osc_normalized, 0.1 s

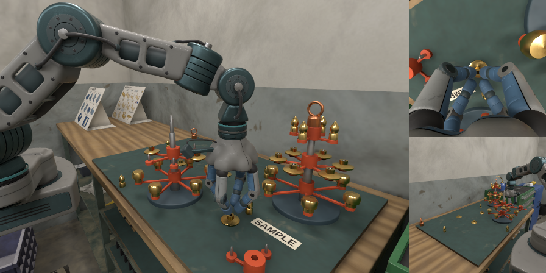R 413 -428 58, 0 0 -100, 94 33 0, 15, tips 0 -17 157, 17 0 158, 0 17 157, -17 0 158. Base. Camera 87 -739 339, 61 75 -26, 78 -63 -1

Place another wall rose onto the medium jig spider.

[0.000, 0.000, -0.025, 0.000, 0.000, 0.000, 0.81, 0.000, 0.000, 0.000, 0.000, 0.000, 0.000, 0.000, 0.000, 0.000, 0.000, 0.000, 0.000, 0.000, 0.000, 0.000]
